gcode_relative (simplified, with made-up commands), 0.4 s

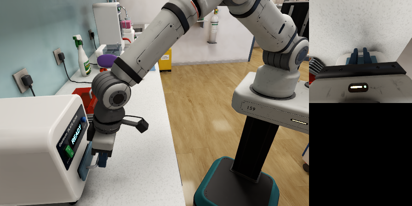R 696 -310 65, 17 -19 -97, 76 65 1, 16. Camera 869 28 453, -66 -54 -52, -61 79 -4

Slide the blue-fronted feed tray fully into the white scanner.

G91 G1 X5.0 Y-6.4 Z-0.7 A0.0 B0.0 C0.0 S16.1
